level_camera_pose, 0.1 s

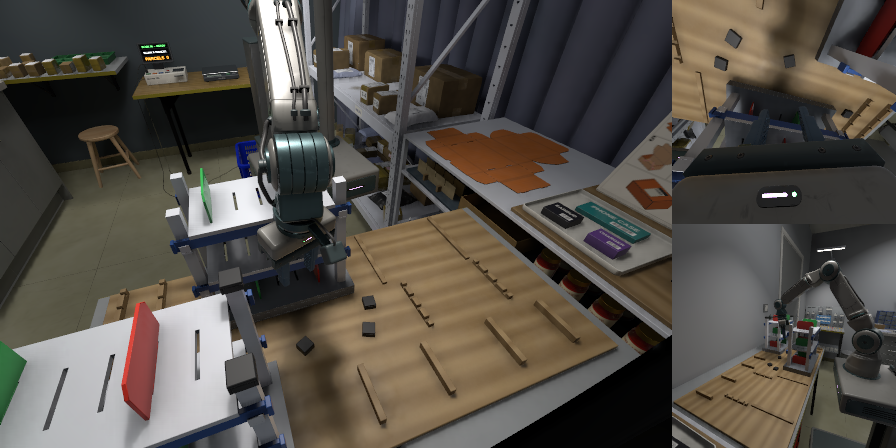R -73 396 362, -12 98 13, -76 -1 -65, 42. Base. Camera 1420, -1 63 78, 100 1 0
R482599341488598513424499435042 B500500500

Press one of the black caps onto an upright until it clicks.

R482615335487598513427500432043
